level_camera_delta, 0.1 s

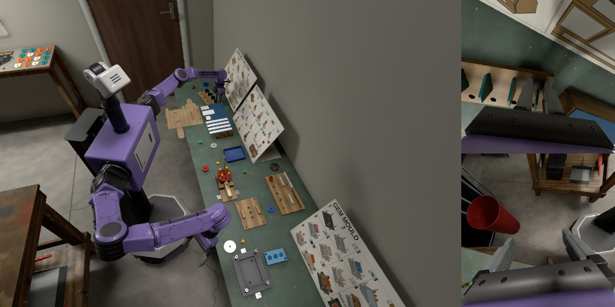R -104 966 283, -44 83 -35, -62 0 79, 94. L -48 1139 1432, -9 99 -6, 53 -1 -85, 22. Base. Camera 1171, 3 78 63, 100 -4 0

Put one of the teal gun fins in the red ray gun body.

L500500500500500500478 B500500500
